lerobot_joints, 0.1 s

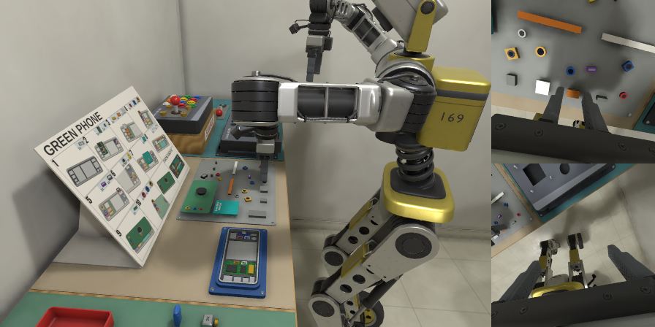R joints 124 50 -90 125 -57 98 -103, 299 -165 272, 0 0 -100, 0 -100 0, 110. L joints 96 36 -112 118 86 -72 99, 362 116 29, 0 0 -100, 30 -95 0, 31. Torso joints 413. Base. Camera 118 894 496, 32 -82 -47, -93 -37 2
{"right_j1.pos": 124.5, "right_j2.pos": 50.2, "right_j3.pos": -90.4, "right_j4.pos": 125.0, "right_j5.pos": -56.7, "right_j6.pos": 98.2, "right_j7.pos": -102.8, "right_grip.pos": 100, "left_j1.pos": 95.8, "left_j2.pos": 36.1, "left_j3.pos": -111.7, "left_j4.pos": 117.5, "left_j5.pos": 85.7, "left_j6.pos": -71.7, "left_j7.pos": 98.6, "left_grip.pos": 28, "t1.pos": 413.0, "forward.pos": 0.0, "left.pos": 0.0, "turn_left.pos": 0.0}

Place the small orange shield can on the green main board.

{"right_j1.pos": 124.5, "right_j2.pos": 50.2, "right_j3.pos": -90.4, "right_j4.pos": 125.0, "right_j5.pos": -56.7, "right_j6.pos": 98.2, "right_j7.pos": -102.8, "right_grip.pos": 100, "left_j1.pos": 94.8, "left_j2.pos": 35.8, "left_j3.pos": -112.2, "left_j4.pos": 117.1, "left_j5.pos": 84.5, "left_j6.pos": -71.0, "left_j7.pos": 98.8, "left_grip.pos": 28, "t1.pos": 413.0, "forward.pos": 0.2, "left.pos": 0.0, "turn_left.pos": 0.0}
